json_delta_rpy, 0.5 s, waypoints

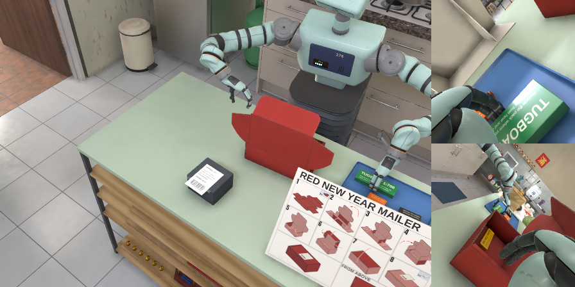R 549 -211 152, 3 20 -98, 12 97 20, 60, tips 12 3 104, 18 75 105, 4 76 105. L 555 339 17, 1 0 -100, -99 13 -1, 50, tips 13 -8 104, 18 -71 105, 3 -70 105. Base. Camera 1605 275 1102, -61 -34 -71, -50 87 1

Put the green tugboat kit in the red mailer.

{"right": {"position": {"x": 0.1, "y": 0.1, "z": -0.1}, "thumb": {"thumb_x": 0.2, "thumb_y": 0.3, "thumb_z": -0.1}, "index": {"index_x": -0.1, "index_y": -0.3, "index_z": 0.1}, "middle": {"middle_x": 0.0, "middle_y": 0.2, "middle_z": 0.0}}, "left": {"position": {"x": 0.0, "y": 0.1, "z": 7.0}, "grip": 0.38, "thumb": {"thumb_x": 0.9, "thumb_y": -18.2, "thumb_z": -2.0}, "index": {"index_x": 0.0, "index_y": 12.2, "index_z": -0.9}, "middle": {"middle_x": 0.4, "middle_y": 7.7, "middle_z": -0.8}}, "base": {"forward": 0.0, "left": 0.1, "turn_left": 0.0}}
